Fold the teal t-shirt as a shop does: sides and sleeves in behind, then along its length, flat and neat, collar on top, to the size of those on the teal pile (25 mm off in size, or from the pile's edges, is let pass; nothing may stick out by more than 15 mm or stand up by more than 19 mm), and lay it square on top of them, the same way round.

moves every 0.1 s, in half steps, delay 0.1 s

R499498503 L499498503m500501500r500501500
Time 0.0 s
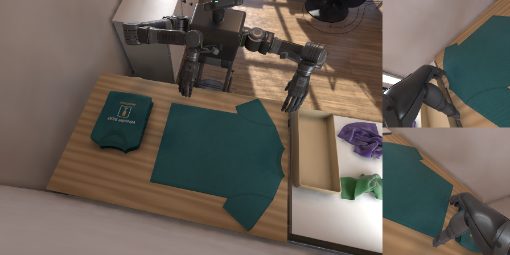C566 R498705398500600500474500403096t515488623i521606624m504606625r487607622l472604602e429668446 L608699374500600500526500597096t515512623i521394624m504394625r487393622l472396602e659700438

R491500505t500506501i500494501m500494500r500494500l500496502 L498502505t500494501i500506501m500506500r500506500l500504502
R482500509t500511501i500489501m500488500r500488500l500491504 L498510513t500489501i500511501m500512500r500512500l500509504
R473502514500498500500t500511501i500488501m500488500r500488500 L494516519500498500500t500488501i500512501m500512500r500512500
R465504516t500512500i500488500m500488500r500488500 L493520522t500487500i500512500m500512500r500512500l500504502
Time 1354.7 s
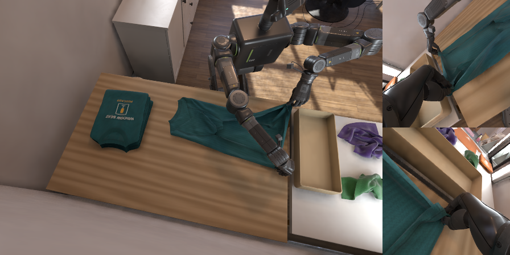C566 R614761310490599502598511484000t514541625i521554626m501550627r488546622l472549609e552704373 L633735391500600500529500596000t515456624i523447627m502453625r487453621l473451609e714678443

L504522507
L506522506
L503522505
L503520505
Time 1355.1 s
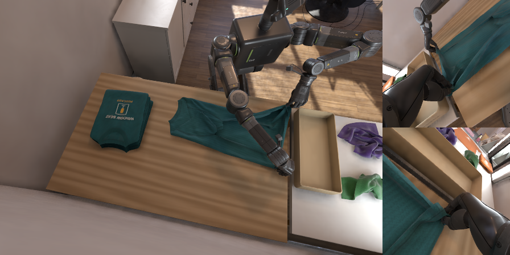C566 R614761310490599502598511484000t514541625i521554626m501550627r488546622l472549609e552704373 L635741392499600500530500595000t515456624i523447627m502453625r487453621l473451609e716682444

L503520505
L503518505
L501516506
L500516504
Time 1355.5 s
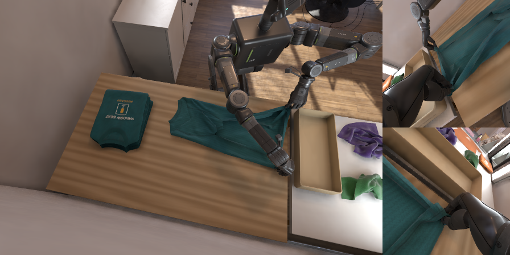C566 R614761310490599502598511484000t514541625i521554626m501550627r488546622l472549609e552704373 L636745393499600500530500595000t515456624i523447627m502453625r487453621l473451609e717685444

L500514504
L501510502
L499506503
hold
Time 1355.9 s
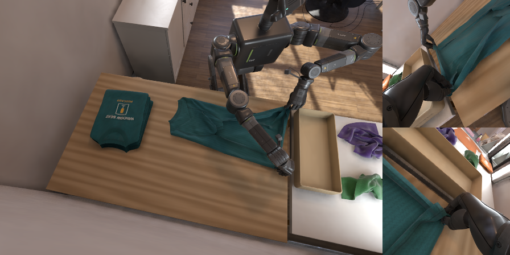C566 R614761310490599502598511484000t514541625i521554626m501550627r488546622l472549609e552704373 L636749393499600500530500595000t515456624i523447627m502453625r487453621l473451609e717687444

hold
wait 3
L496496500
Le494494494
hold
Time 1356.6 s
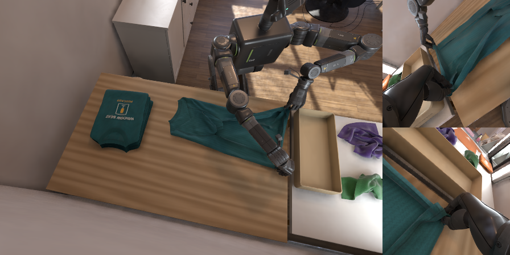C566 R614761310490599502598511484000t514541625i521554626m501550627r488546622l472549609e552704373 L636749393499600500530500595000t515456624i523447627m502453625r487453621l473451609e717688444

hold
hold
hold
hold
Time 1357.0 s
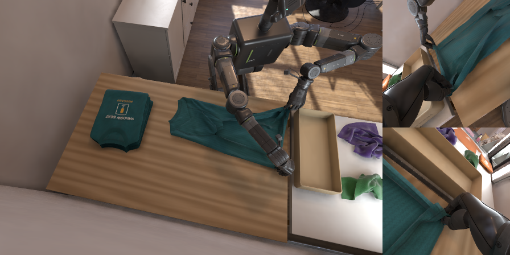C566 R614761310490599502598511484000t514541625i521554626m501550627r488546622l472549609e552704373 L636749393500600500530500595000t515456624i523447627m502453625r487453621l473451609e717687444

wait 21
L498494496499498498500
L499488489499496498500
L500482487500494500500
L497482486500494500500
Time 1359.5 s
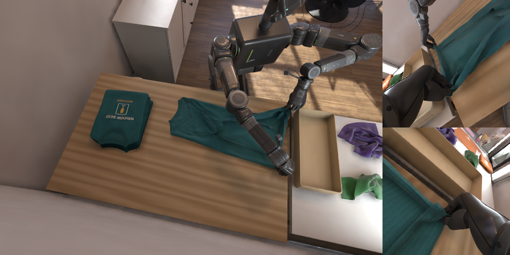C566 R614761310490599502598511484000t514541625i521554626m501550627r488546622l472549609e552704373 L636748392500600500528500596000t515456624i523447627m502453625r487453621l473451609e716686443

L498482483500494500500
L499482480500492500500
L498480479500490500500
L497482477500490500500
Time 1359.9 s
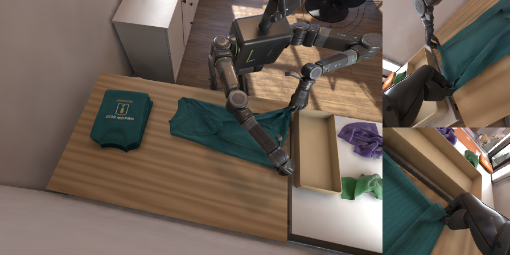C566 R614761310490599502598511484000t514541625i521554626m501550627r488546622l472549609e552704373 L636745388500600500523500597000t515456624i523447627m502453625r487453621l473451609e715684441

L496484475499490498500
L497484472499490498500e485482481
L496484471498490501500
L495486469498488501500
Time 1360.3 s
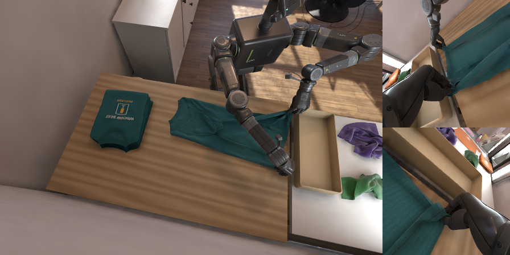C566 R614761309490599502598511484000t514541625i521554626m501550627r488546622l472549609e552704373 L636741382500600500516500599000t515456624i523447627m502453625r487453621l473451609e712681437

L494488467497486499500
L493488465496486500500
L493490465496488500500
L494492467497488499500
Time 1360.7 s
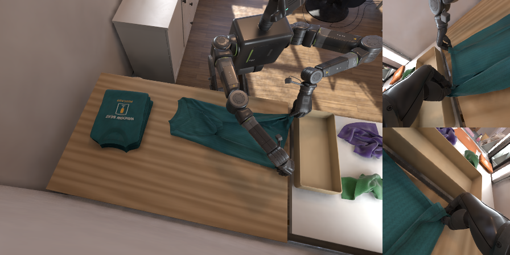C566 R614761309490599502598511484000t514541625i521554626m501550627r488546622l472549609e552704373 L635739375500600498506502600000t515456624i523447627m502453625r487453621l473451609e709680432

L495494469497488499500
L493498470497488499500
L493500470497490499500
L494502472497490499500
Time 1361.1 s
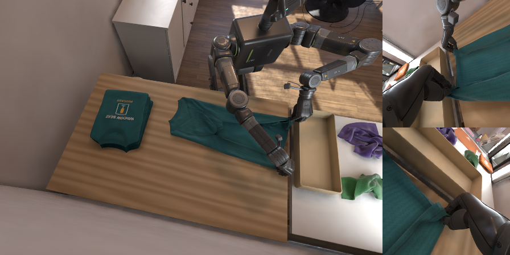C566 R614761309490599502598511484000t514541625i521554626m501550627r488546622l472549609e552704373 L634738368500600496497504600000t515456624i523447627m502453625r487453621l473451609e705680427

L495502473498490501500e481498481
L494504476498492501500
L495504478497492499500
L497506481499492498500
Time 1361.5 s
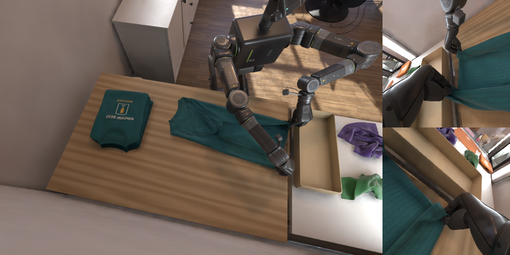C566 R614761309490599502598511484000t514541625i521554626m501550627r488546622l472549609e552704373 L633739361500600495490505599000t515456624i523447627m502453625r487453621l473451609e701679423

L495504482500494500500
L495504487498494501500
L496502493
hold
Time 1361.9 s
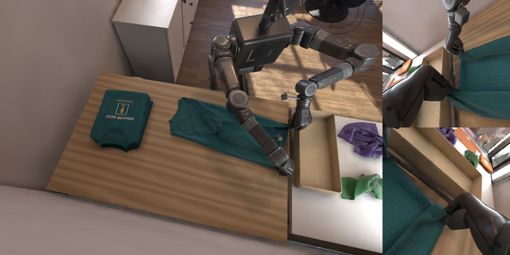C566 R614761309490599502598511484000t514541625i521554626m501550627r488546622l472549609e552704373 L632741357501600495485506599000t515456624i523447627m502453625r487453621l473451609e698681420

hold
hold
hold
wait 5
L498500496
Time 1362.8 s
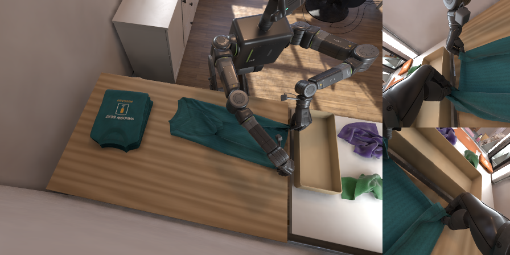C566 R614761309490599502598511484000t514541625i521554626m501550627r488546622l472549609e552704373 L632741357501600494485506599000t515456624i523447627m502453625r487453621l473451609e698681420

L497502490
L496506484500498500500
L495508482
L495512482499498498500
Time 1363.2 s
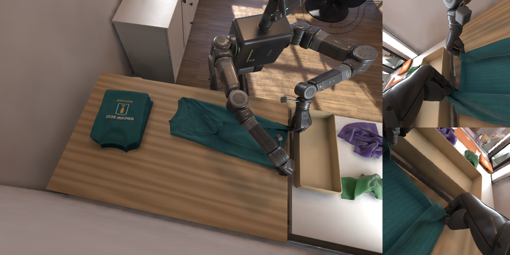C566 R614761309490599502598511484000t514541625i521554626m501550627r488546622l472549609e552704373 L632742354501600494484506599000t515456624i523447627m502453625r487453621l473451609e697682419

L495512482499498498500
L494514480498496501500
L493514479498496501500
L494516480
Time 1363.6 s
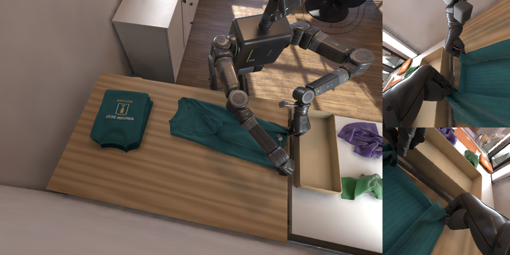C566 R614761309490599502598511484000t514541625i521554626m501550627r488546622l472549609e552704373 L631745349501600494482506598000t515456624i523447627m502453625r487453621l473451609e694684416

L496518480499498498500e484506486
L495518482497496499500
L495518482
L495520482498498501500
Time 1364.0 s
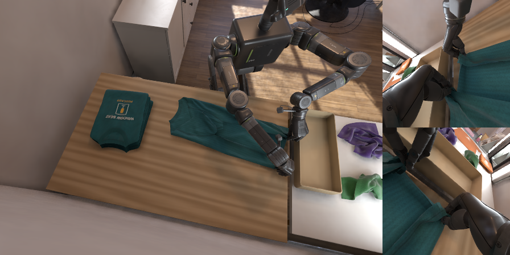C566 R614761309490599502598511484000t514541625i521554626m501550627r488546622l472549609e552704373 L630750344501600493480507598000t515456624i523447627m502453625r487453621l473451609e690686413

L496520484497498499500
L498520488497496499500
L496520488
L497518490500498500500
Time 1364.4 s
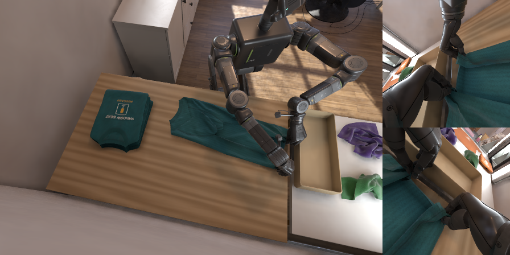C566 R614761309490599502598511484000t514541625i521554626m501550627r488546622l472549609e552704373 L629755341502600492478509597000t515456624i523447627m502453625r487453621l473451609e689689411

L498516492
L499514494497498499500
L497512495
Lt504467483i496524489
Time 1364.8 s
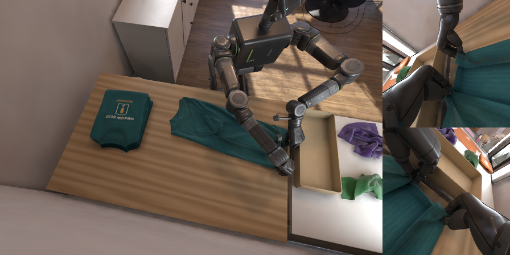C566 R614761309490599502598511484000t514541625i521554626m501550627r488546622l472549609e552704373 L629758339502600491477509597000t515456624i523447627m502453625r487453621l473451609e687692410

Lt503475489i497520492m502505497
L501498502t502483493i497516494m502503498
hold
hold
hold
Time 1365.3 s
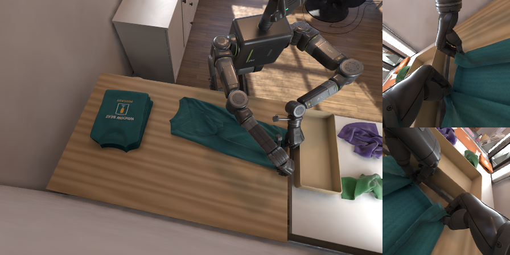C566 R614761309490599502598511484000t514541625i521554626m501550627r488546622l472549609e552704373 L629759339502600491477509597000t514456624i521446627m504452625r487453621l474451609e686693409

L501498502
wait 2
L503500501t502486494i499513495m501502498r500498500l499498500
Lt501499498i500502499m500493500r500492501l496491501
L504500498t501513500i500490499m500487500r499479502l497482501
L503500496t500518500i499489499m500483501r500485500l499479501
L503500496t500520501i499484498m500485500r501491499l501487499
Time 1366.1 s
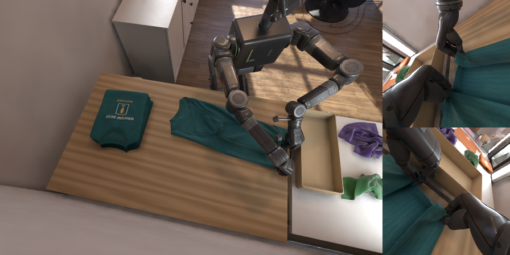C566 R614761309490599502598511484000t514541625i521554626m501550627r488546622l472549609e552704373 L629759338502600491477510597003t515462624i521443627m504444625r487439623l471439610e687693410

L504500498t500510500i500490499m500490500r501495499l501493499
L504500498t500503500m500495500l501495498
L504502498t500499500
L501502497i500501500l500496499
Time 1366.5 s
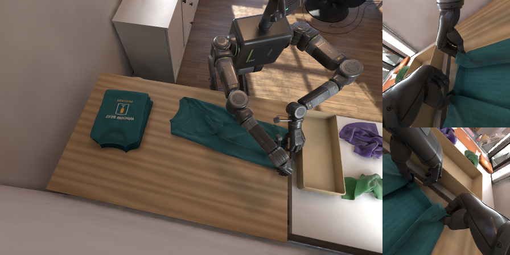C566 R614761309490599502598511484000t514541625i521554626m501550627r488546622l472549609e552704373 L630760337502600491477510597030t515476624i521431625m504431625r488432622l474428609e687693410

L501500497
L502500499m500501500l499499500e494494497
L502498499e497494499
hold
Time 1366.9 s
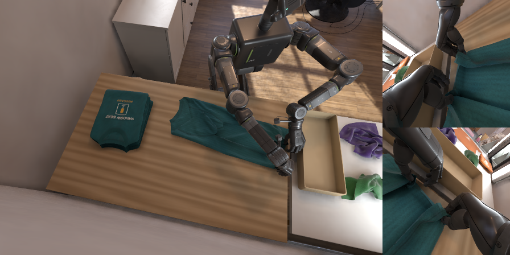C566 R614761309490599502598511484000t514541625i521554626m501550627r488546622l472549609e552704373 L630761337502600491477510597028t515475624i521432625m504431625r488432622l474426608e686693409

Ll499501501
hold
Ll499502501
Lt500503500i500496500m500496500r500496500l499499500
L501488502t500508500i500491500m500491500r500491500l500494500
L501476502t500508500
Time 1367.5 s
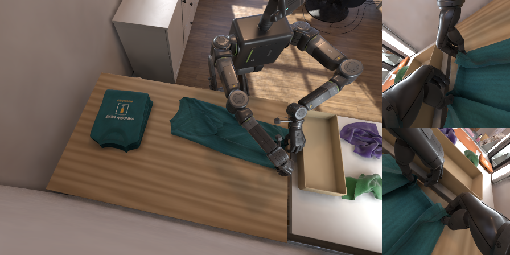C566 R614761309490599502598511484000t514541625i521554626m501550627r488546622l472549609e552704373 L630761336502600491477509597029t515475624i521431625m504431625r488431622l472427609e686693409

L502466504
L500464504l500497500
L498466505503498501500l500499500
L498466510503496501500
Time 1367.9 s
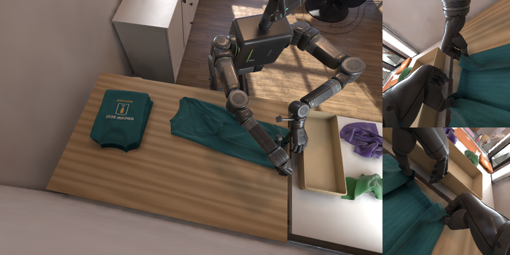C566 R614761309490599502598511484000t514541625i521554626m501550627r488546622l472549609e552704373 L631755337502600491477510597045t515483624i521423625m504423625r488423622l473420609e687690410

L499464519502492499500l500501500
L495466530502488499500
L494468540503484501500e496476502
L493472547503484501500e500474504
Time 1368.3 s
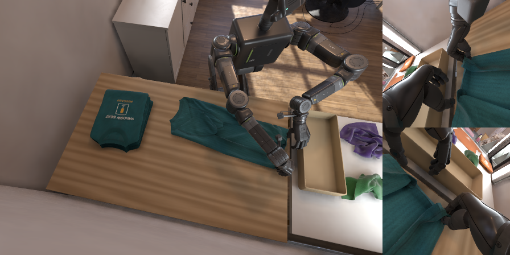C566 R614761309490599502598511484000t514541625i521554626m501550627r488546622l472549609e552704373 L630747341503600493470508595045t515483624i521423625m504423625r488423622l473420609e687685411

L491478548503484501500
L492486545504482503500
L493488538504480503500
L494492535504478500500
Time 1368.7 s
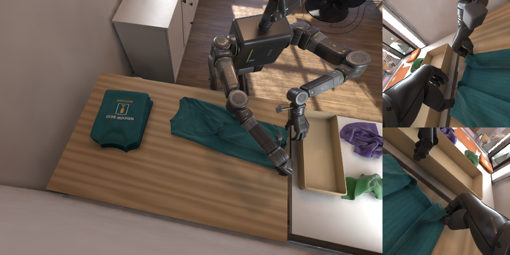C566 R614761309490599502598511484000t514541625i521554626m501550627r488546622l472549609e552704373 L629744350502600495459506591045t515483624i521423625m504423625r488423622l473421609e687682412

L493494533503478501500
L493496529503480501500
L495496525503480501500
L495496525503482501500
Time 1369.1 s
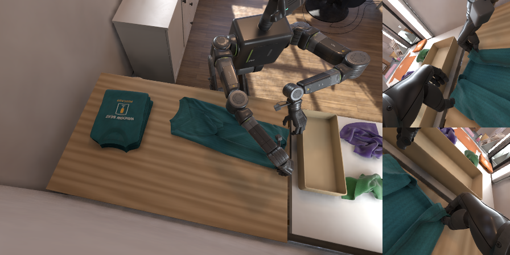C566 R614761309490599502598511484000t514541625i521554626m501550627r488546622l472549609e552704373 L628742357502600497445503583045t515483624i521423625m504423625r488423622l473421609e685681410

L494496523503484501500e488492495
L495498521503486501500
L497498515503488501500
L498498513503490501500
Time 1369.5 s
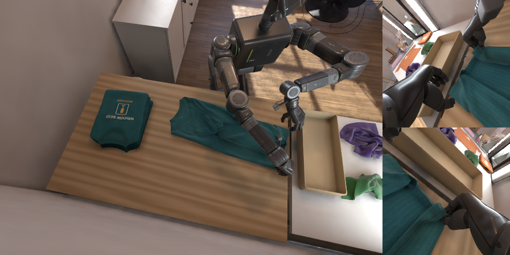C566 R614761309490599502598511484000t514541625i521554626m501550627r488546622l472549609e552704373 L627742361501600499435502576045t515483624i521423625m504423625r488423622l473421609e683680409

L499498507501494502500
hold
L499498503
hold
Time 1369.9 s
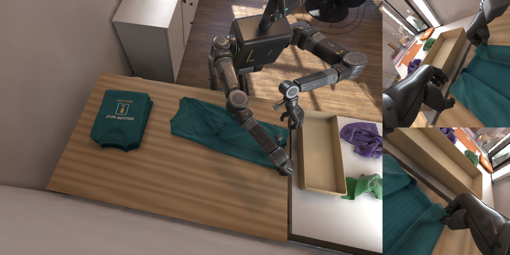C566 R614761309490599502598511484000t514541625i521554626m501550627r488546622l472549609e552704373 L627742363500600500431500573045t515483624i521423625m504423625r488423622l473421609e682681409

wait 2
R500498504t505533483i498480491m503490494r499503500l500502501
Rt503515493i500495497m502500497r499509501l499510501
R502500504499500498500t501492500i499509499m502516501r499517502l499516501
R502500504t500483500i499515500m502519501r500517501l500517500
R502500504t500480501i498515499m502518499r501510499l501510500
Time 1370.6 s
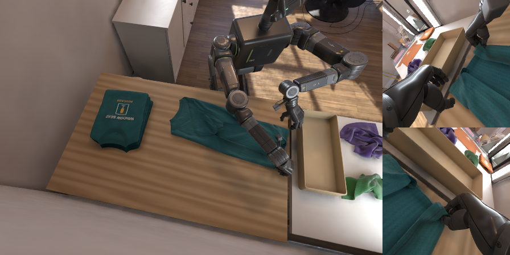C566 R614762310490600502598510484004t515539624i522558626m503558627r487559623l471561610e552705373 L627742363500600500431500573045t515483624i521423625m504423625r488423622l473421609e682680409

R502500504t500487500i499509499m501508498r501507498l501507499
R503500505t500496500i499503499m501502498r500505499l501505499
R503500505499500498500m500499500
R501500506i500499500
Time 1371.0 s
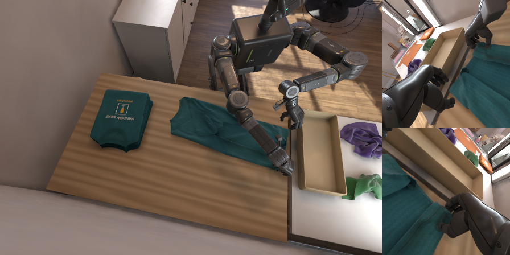C566 R615762310490600502598510484032t515523624i521570625m504570625r488568621l472570609e552705374 L627742363500600500431500573045t515483624i521423625m504423625r488423622l473421609e682680409

R500500504r500501500
R502500504
hold
hold
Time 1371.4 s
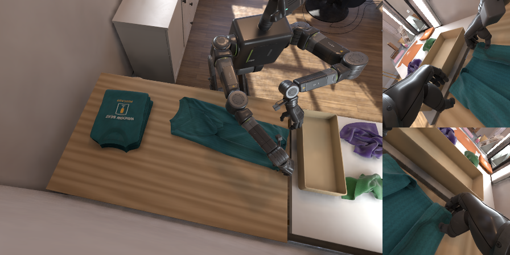C566 R616763310491600502598509484031t515524624i521569625m504570625r487570622l472572609e552705374 L627742363500600500431500573045t515483624i521423625m504423625r488423622l473421609e682680409

hold
R498488505t500498500i500503501m500503500r500503500l500503500
R498480505499502498500
R498474505t500498500
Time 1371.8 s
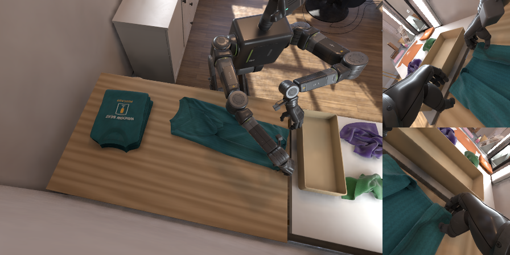C566 R616762310491600502598509484033t515523624i521571625m504571625r487571622l472573609e550704373 L627742363500600500431500573045t515483624i521423625m504423625r488423622l473421609e682680409

R498470505501502497500
R500468504
R501468506
R499472507
